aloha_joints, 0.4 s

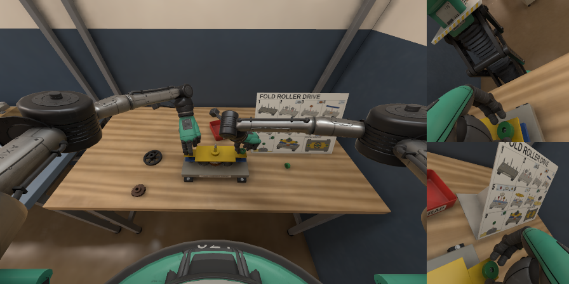R joints 80 30 -100 102 49 -102 130, 461 -123 142, -1 -1 -100, 56 -83 0, 27, tips 15 26 124, 24 67 125, 6 67 126, -11 43 56, -22 42 51. L joints 84 17 -102 54 121 -99 -132, 464 105 142, 0 0 -100, 97 22 0, 26, tips 16 -25 125, 24 -67 126, 6 -66 125, -10 -43 56, -22 -41 51. Torso joints 369. Base. Head 0 47. Camera 90 0 605, 66 0 -75, 0 -100 0
[1.458, 0.302, -1.789, 0.942, 2.104, -1.721, -2.301, 0.28, 0.016, -0.025, 0.125, 0.024, -0.067, 0.126, 0.006, -0.066, 0.125, -0.010, -0.043, 0.056, -0.022, -0.041, 0.051, 1.397, 0.527, -1.738, 1.786, 0.857, -1.783, 2.269, 0.28, 0.015, 0.026, 0.124, 0.024, 0.067, 0.125, 0.006, 0.067, 0.126, -0.011, 0.043, 0.056, -0.022, 0.042, 0.051, 0.369, 0.000, 0.000, 0.000, 0.001, 0.821]

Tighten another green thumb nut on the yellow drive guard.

[1.451, 0.639, -1.753, 1.321, 2.198, -1.205, -1.565, 0.37, 0.016, -0.021, 0.125, 0.024, -0.072, 0.126, 0.006, -0.071, 0.125, -0.010, -0.041, 0.061, -0.021, -0.040, 0.058, 1.516, 0.816, -1.893, 2.033, 0.669, -1.199, 1.590, 0.37, 0.015, 0.022, 0.124, 0.024, 0.071, 0.126, 0.006, 0.072, 0.125, -0.010, 0.040, 0.063, -0.021, 0.040, 0.057, 0.368, 0.000, 0.000, 0.000, 0.001, 0.819]
